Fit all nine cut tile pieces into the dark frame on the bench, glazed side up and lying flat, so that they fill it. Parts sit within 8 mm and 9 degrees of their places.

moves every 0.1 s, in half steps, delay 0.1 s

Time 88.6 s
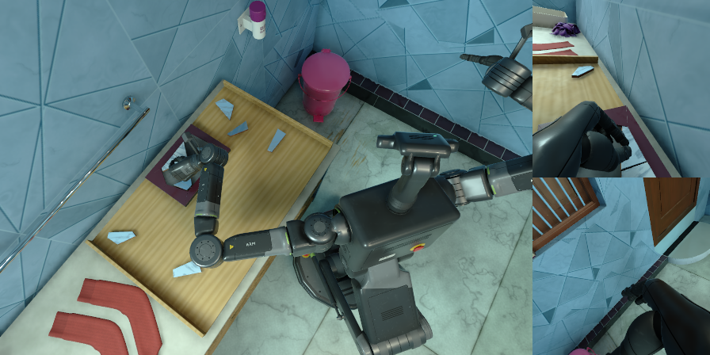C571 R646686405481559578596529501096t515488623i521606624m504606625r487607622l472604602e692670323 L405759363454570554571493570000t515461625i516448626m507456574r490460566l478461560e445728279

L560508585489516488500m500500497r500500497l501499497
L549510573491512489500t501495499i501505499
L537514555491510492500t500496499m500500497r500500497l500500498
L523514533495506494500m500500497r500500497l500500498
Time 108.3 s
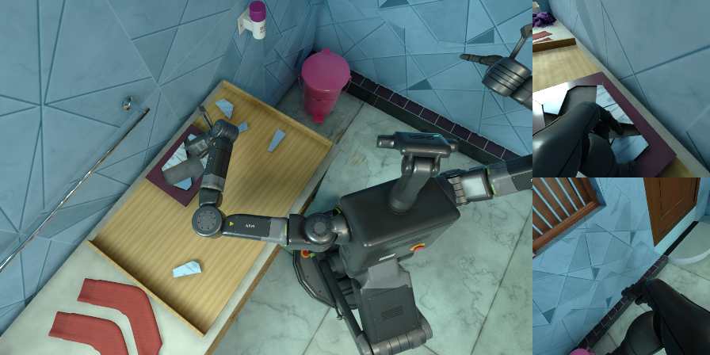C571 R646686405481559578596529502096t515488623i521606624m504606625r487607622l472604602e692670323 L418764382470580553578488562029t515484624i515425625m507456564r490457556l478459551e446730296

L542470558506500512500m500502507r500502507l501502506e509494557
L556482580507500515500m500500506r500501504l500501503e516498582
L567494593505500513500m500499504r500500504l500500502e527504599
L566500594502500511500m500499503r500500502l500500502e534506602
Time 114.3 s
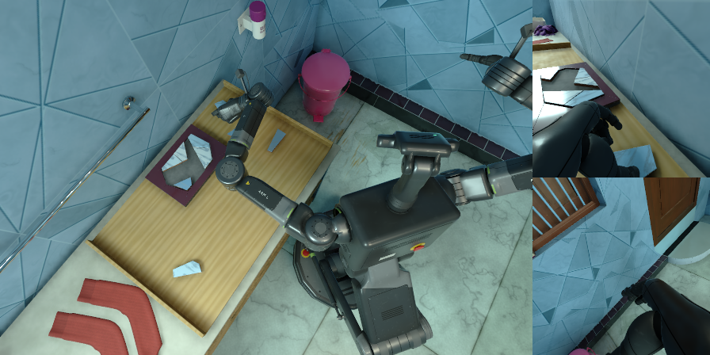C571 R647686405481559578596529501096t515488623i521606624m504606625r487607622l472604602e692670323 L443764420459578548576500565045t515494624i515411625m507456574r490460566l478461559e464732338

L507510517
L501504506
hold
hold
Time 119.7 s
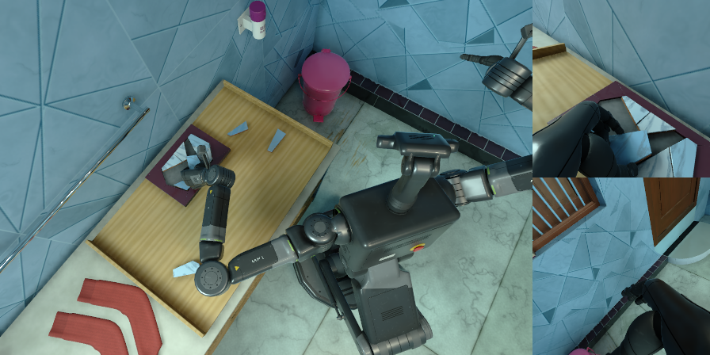C571 R647686404481559578596529502096t515488623i521606624m504606625r487607622l472604602e692670323 L419764354485574565592487537030t515486624i515427625m507455563r490457555l478458551e451725254

L499508497
L499508497
L498506499
L500500500
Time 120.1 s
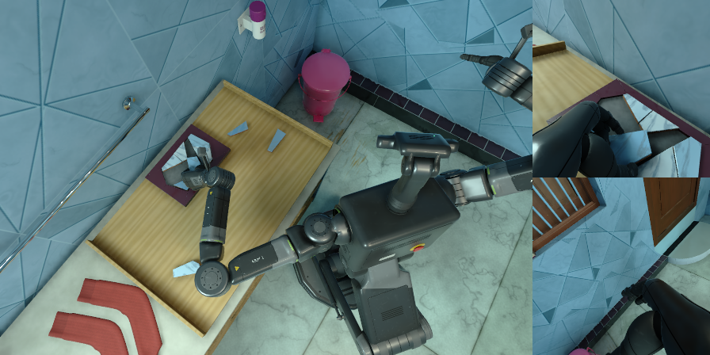C571 R647686404481559578596529502096t515488623i521606624m504606625r487607622l472604602e692670323 L419766354484574565592487537030t515486624i515427625m507455563r490457555l478458551e452725254

hold
hold
Lt501492499i501507499
L502498501498500499500t499500500i500501500
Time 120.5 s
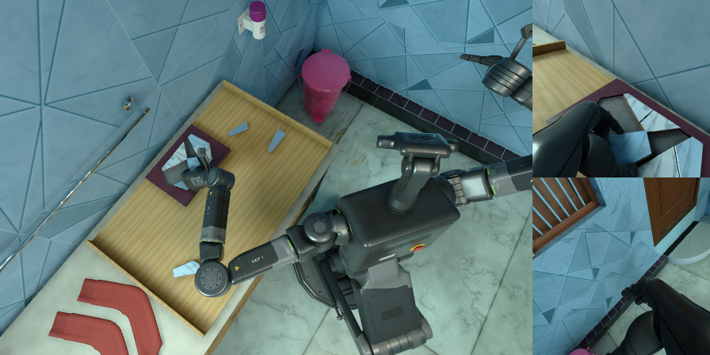C571 R647686404481559578596529502096t515488623i521606624m504606625r487607622l472604602e692670323 L419766354484574565592487537030t515486624i515427625m507455563r490457555l478458551e452725254

Lt500501500i500499500
L502496501502500501500t500502500i500499500
L500490500t500502500i500498500
L502482497500498500500t500504500i500494500m500501502r500501502l500501501
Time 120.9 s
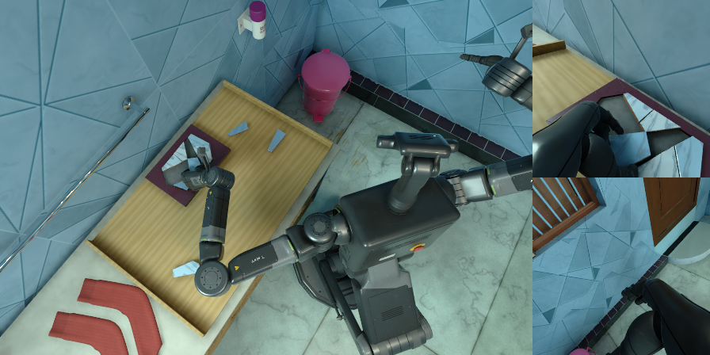C571 R647686404481559578596529502096t515488623i521606624m504606625r487607622l472604602e692670323 L419766354485574565592487537032t514487624i514426626m507455563r490457555l478458551e452725254

L503472482500492500500t500507500i500489500m500501506r500502504l500502504
L504466466502486501500t501504500m500502507r500504505l501503504
L504472437504476505500t501501500m500501507r500502506l501501505
L505480416503466507500m500500505e523502453
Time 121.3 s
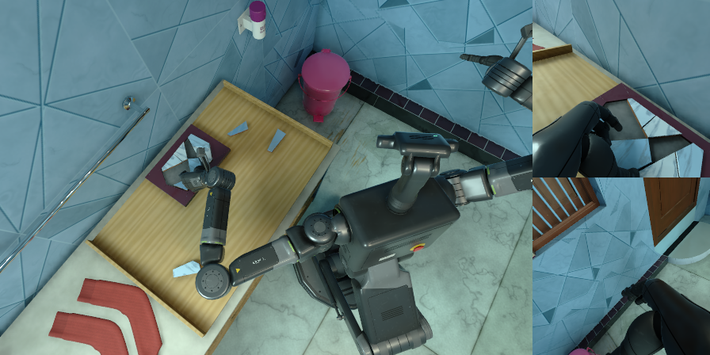C571 R647686405481559578596529502096t515488623i521606624m504606625r487607622l472604602e692670323 L419760349480573565589487543042t515493624i514415626m507457569r490460560l478461554e454724249

L507488402503460507500m500499504l500500502e527500451
L507492402501460506500r500500502l500500502
L505498401498460503500r500500502
L505498401496460502500r500500502l500500502
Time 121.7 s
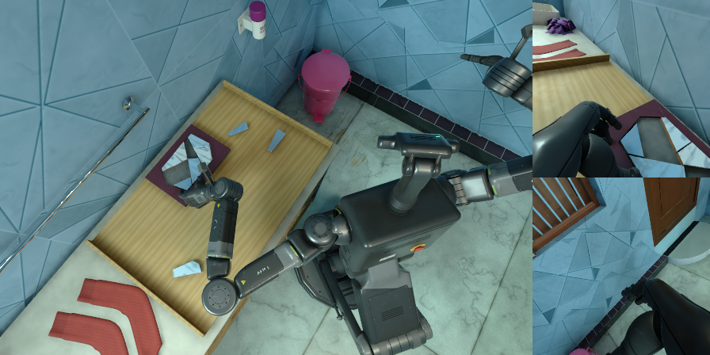C571 R647686404481559578596529502096t515488623i521606624m504606625r487607622l472604602e692669323 L419758329460571558575490565042t515492624i514415626m507456574r490460564l478461558e459724240

L504500403493460500500r500500502
L504500403491460496500l501500501
L503500405490462493500e525500474
L502502406490462490500
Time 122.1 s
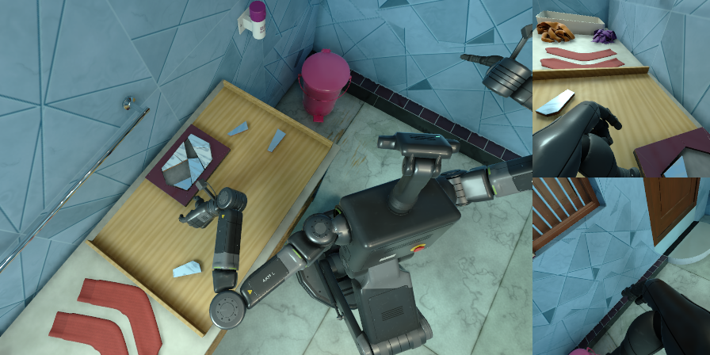C571 R647686404481559578596529502096t515488623i521606624m504606625r487607622l472604602e692669323 L419758308446574541554493584042t515492624i514415626m507456574r490460566l479461559e465722232

L501504408487464486500
L500504412487464484500
L500504415489466480500
L498506418490466479500e523474482
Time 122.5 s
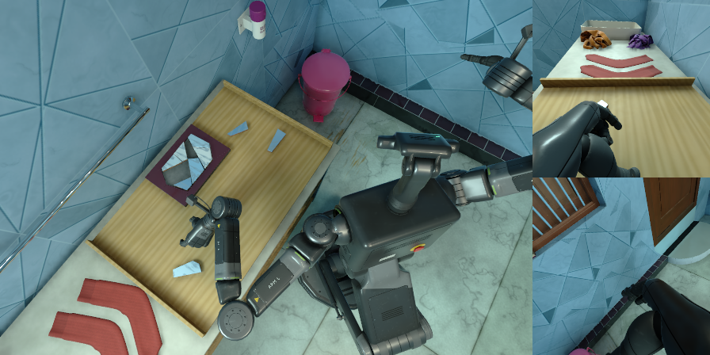C571 R647686404481559578596529502096t515488623i521606624m504606625r487607622l472604602e692670323 L419760289446582521531496595042t515492624i514415626m507456574r490460566l479461559e470721227

L497508420492468477500e523454484
L499510421492468477500e521444490
L498510428493472478500e521442495
L498512440495476479500e516444501
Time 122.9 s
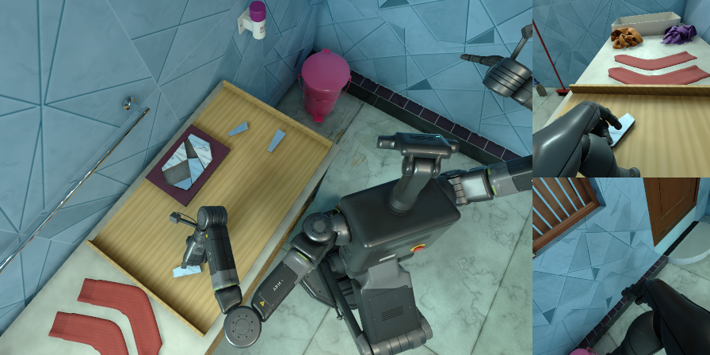C571 R647686404481559578596529502096t515488623i521606624m504606625r487607622l472604602e692669322 L419762273455589507511498599042t515492624i514415626m507456574r490460566l479461559e474714225

L498514457497482483500e510452507
L499514473498488489500e506462509
L500510486e503478507
L502502497500498500500
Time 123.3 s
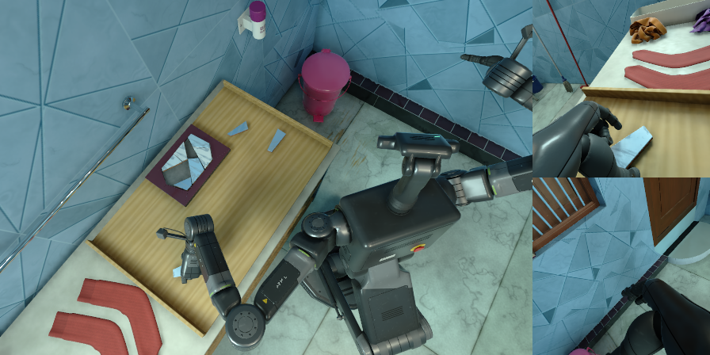C571 R647686404481559578596529502096t515488623i521606624m504606625r487607622l472604602e692670323 L419766262466594499497500600042t515492624i514415626m507456574r490460566l479461559e476703226

L502498501
hold
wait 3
L499498504
hold
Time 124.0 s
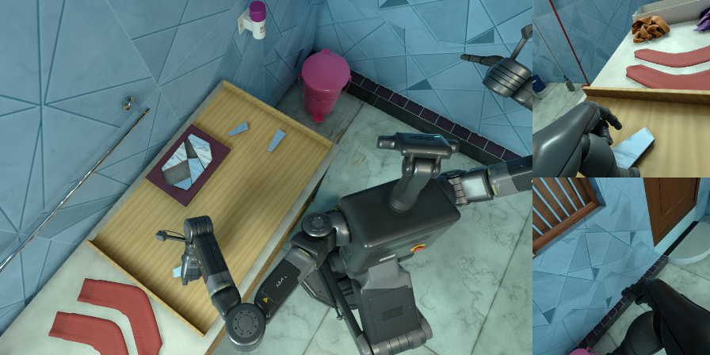C571 R647686404481559578596529502096t515488623i521606624m504606625r487607622l472604602e692669323 L419766262466594499496499600042t515492624i514415626m507456574r490460566l479461559e476703226

hold
hold
L500502500t500499500i501501500
L499506502t500494500i501505500m500500499r500500499
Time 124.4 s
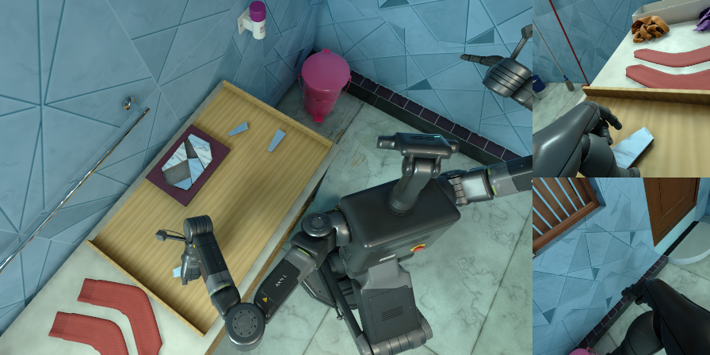C571 R647686404481559578596529502096t515488623i521606624m504606625r487607622l472604602e692669323 L419766262466594499496499600042t515492624i515415626m507456574r490460566l479461559e476703226

L499508502498498499500t499498500i500502500m499500500r500499500
L499510502t500496500i500503500r500500499
L499510502t500501500i500499500m500500501r500500501
L501510503
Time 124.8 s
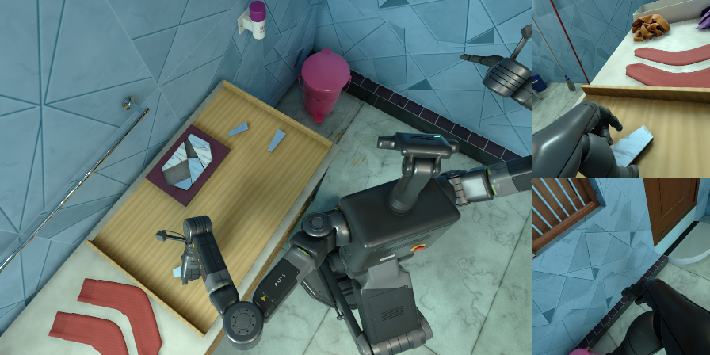C571 R647686404481559578596529502096t515488623i521606624m504606625r487607622l472604602e692669323 L419768262466594498496500600036t515488624i515418626m506456574r490460566l479461559e475704227

L502510501t500501500i500499500
L502508501
L501506503
L501504503
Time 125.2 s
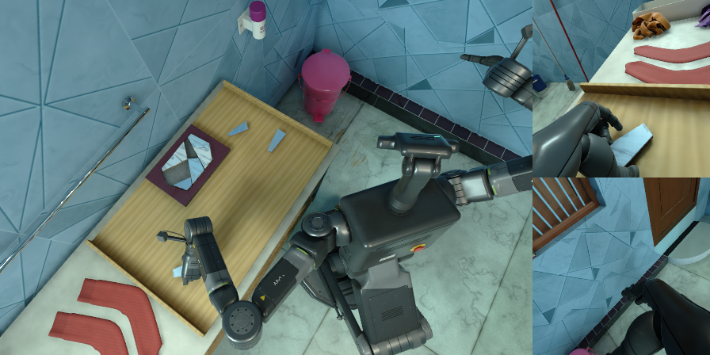C571 R647686404481559578596529502096t515488623i521606624m504606625r487607622l472604602e692669323 L419770262466594498496500600038t515489624i515417626m506456574r490460567l479461559e475704227

L501504503
L502504501
hold
L501498503
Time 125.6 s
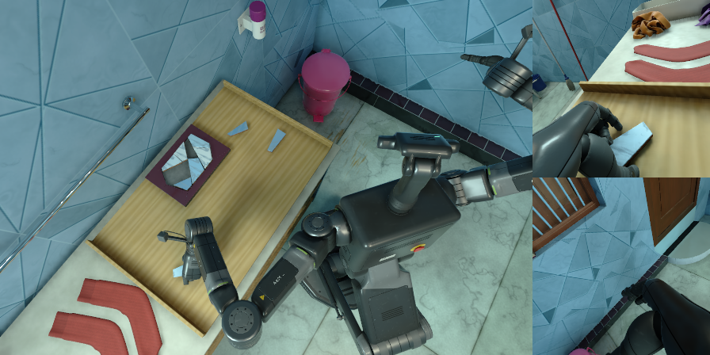C571 R647686404481559578596529502096t515488623i521606624m504606625r487607622l472604602e692669323 L419771262466594498496500600038t516489624i515417626m506456574r490460567l479461559e474704227

hold
Lt499500500
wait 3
Lt500495500i500505500
L502498501500502500500
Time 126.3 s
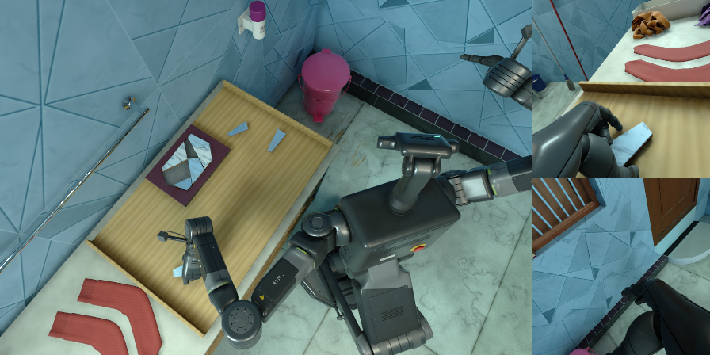C571 R647686404481559578596529502096t515488623i521606624m504606625r487607622l472604602e692669323 L419771262466594498496500600037t515489624i515418626m506456574r490460567l479461559e474704227

hold
L502498501499502502500t500496500i500505500
L501498503499500502500t500496500i500505500
Li500505500
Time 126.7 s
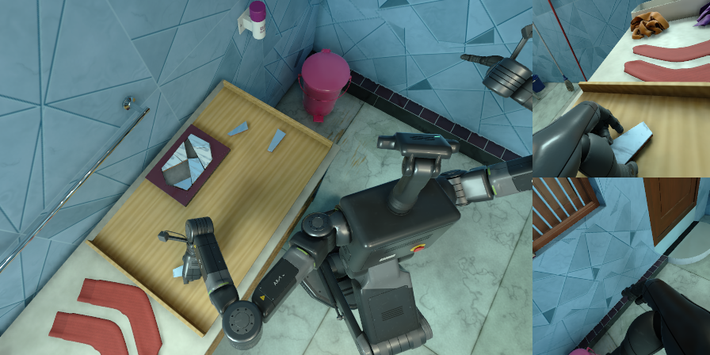C571 R647686404481559578596529502096t515488623i521606624m504606625r487607622l472604602e692669323 L419771262466594499497500600028t516484624i515425626m506456574r490460567l479461559e475704227

Lt500496500i500505500
Lt500496500i500505500
Lt500496500i500506500
Lt499498500i500503500r500500499
Lt500493499i501508498m500500498r500500498l500500499
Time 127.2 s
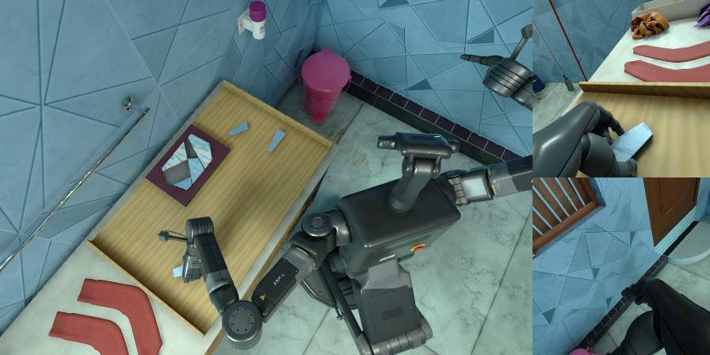C571 R647686404481559578596529502096t515488623i521606624m504606625r487607622l472604602e692669323 L419771262466594499496500600023t516481625i515429626m506456574r490460567l479461559e475704227

Lt500487498i501512497m500500497r500500497l500500497
L501490503t501485497i502514496m500500497r500500497
L501480503499502502500t501483497i502514497m500500497r500500497
L499472509501510503500m500500497r500500497l501499498
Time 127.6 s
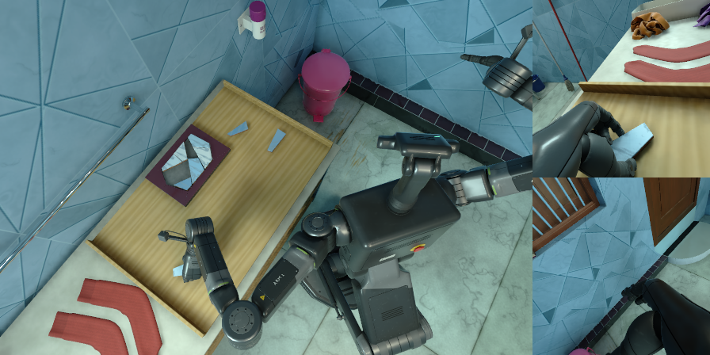C571 R647686404481559578596529502096t515488623i521606624m504606625r487607622l472604602e692669323 L419770263466594499497500600021t515480624i515431625m506456571r490460563l479460557e475704227

L499470519501520506500m500500497r500500497l501499498
L498472528502530508500t502485497i501515496m500500497r500500497l501499498
L496476534503534509500i501516496m500500497r500500497l500500498
L495480535505538511500
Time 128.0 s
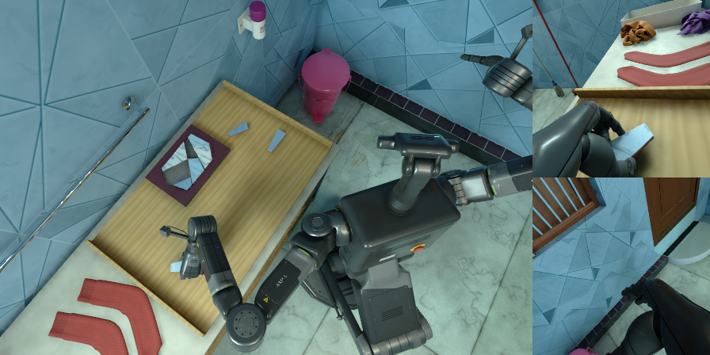C571 R647686404481559578596529502096t515488623i521606624m504606625r487607622l472604602e692669323 L418765266462592505512500599021t515479625i515430626m507456568r490460560l479459554e478702225

L494484537505540511500m500500497r500499497l500500498
L495488535506540509500
L495488535506538509500
L492488536507540507500m500499498r499499499l500499499
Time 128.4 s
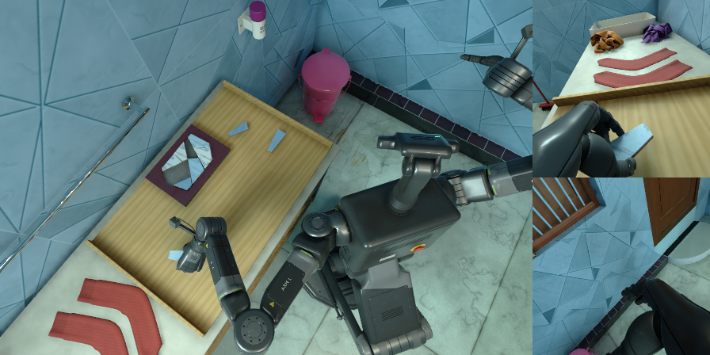C571 R647686404481559578596529502096t515488623i521606624m504606625r487607622l472604602e692669323 L416762274460589519539497592021t515479625i515430626m507456564r491459557l479459552e483702221

L492490536507540507500
L492492536507540507500
L494492537508540506500r500498499
L491492538508540503500e519518484
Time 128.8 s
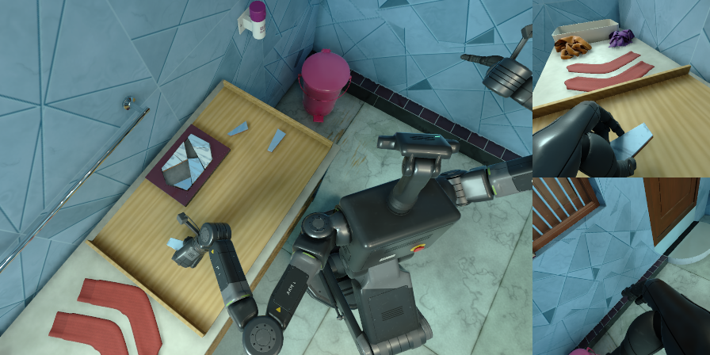C571 R647686404481559578596529502096t515488623i521606624m504606625r487607622l472604602e692669323 L415760282463586535563496578021t515479625i515430626m507455563r490458556l478458551e488703218

L491492538508540503500
L491494538506540502500
L491494538506540502500
L488494538506540502500
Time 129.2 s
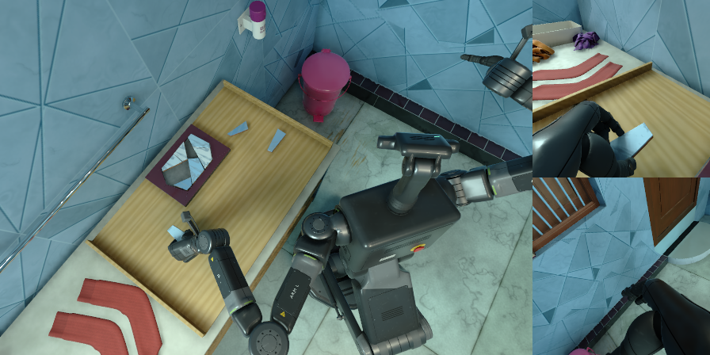C571 R647686404481559578596529502096t515488623i521606624m504606625r487607622l472604602e692669323 L413759290474584548583494556021t515479625i515430626m507455563r490457556l478458551e490706216

L488494538506540502500
L490494539506540499500
L491494538504540498500
L490494539503540499500
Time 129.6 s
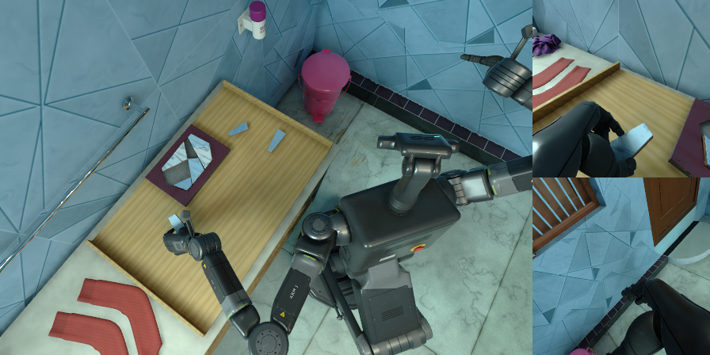C571 R647686404481559578596529502096t515488623i521606624m504606625r487607622l472604602e692669323 L412759298489581557595492530021t515479625i515430626m507455563r490457556l478458551e489706217

L490496539503540499500
L489496541501540498500e469518513
L489496541501540498500
L489496541499540497500
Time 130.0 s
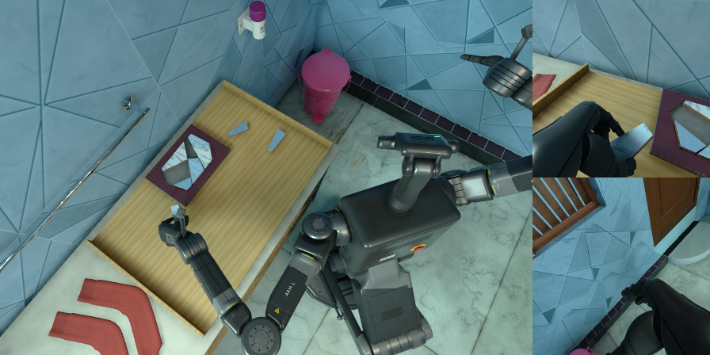C571 R647686404481559578596529502096t515488623i521606624m504606625r487607622l472604602e692669323 L410758305504581559599490506021t515479625i515430626m507455563r490457556l478458551e484707219

L489498541499542497500
L490498542498542499500
L490498542496542499500
L490498542496540499500
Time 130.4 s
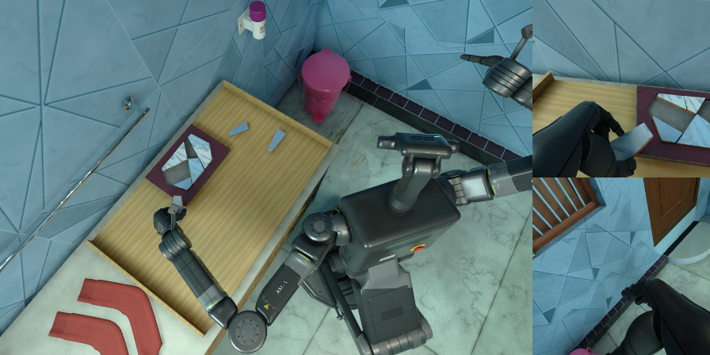C571 R647686404481559578596529502096t515488623i521606624m504606625r487607622l472604602e692669323 L408758313525580554596488474021t515479625i515430626m507455563r490457556l478458551e473717225

L492498543496540499500
L492498543494540501500
L492496543494540501500
L492498543493540503500
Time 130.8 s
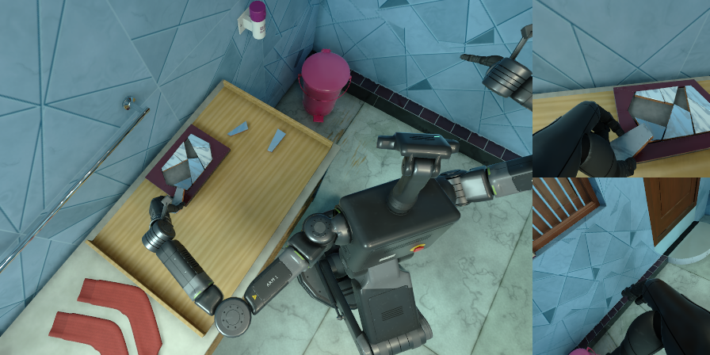C571 R646686404481559578596529502096t515488623i521606624m504606625r487607622l472604602e692669323 L407758320537582544586487451021t515479625i515430626m507455563r490457556l478458551e466720232

L492498543493540503500
L492500543493540503500
L492500543493540503500
L492500543492540504500
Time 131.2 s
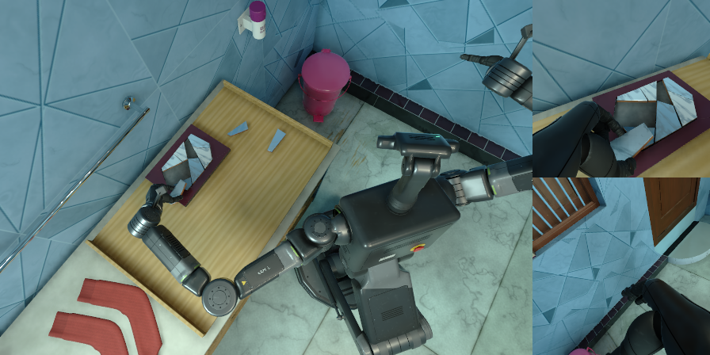C571 R647686404481559578596529502096t515488623i521606624m504606625r487607622l472604602e692669323 L405758329548584526567485427021t515479625i515430626m507455563r490457556l478458551e454724249

L493500541494540505500
L495500543494540505500
L496500541494540505500
L496502541493540507500
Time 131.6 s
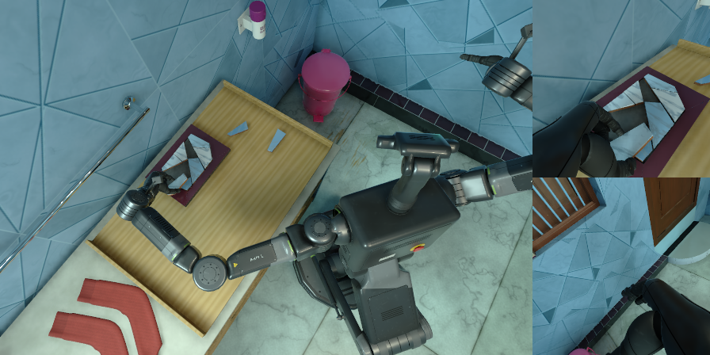C571 R646686404481559578596529502096t515488623i521606624m504606625r487607622l472604602e692670323 L404759336550586510547483413021t515479625i515430626m507455563r490457556l478458551e449725261

L494504540494538508500
L497506537495536507500
L497506532495530507500
L498508523497524505500
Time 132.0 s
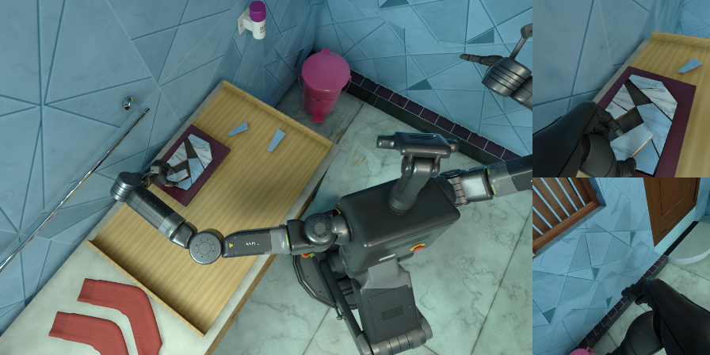C571 R646686405481559578596529502096t515488623i521606624m504606625r487607622l472604602e692670323 L402760343546588494523481405021t515479625i515430626m507455563r490457556l478458551e445727279

L500508514499516504500
L503506507
L502500501499502502500
hold
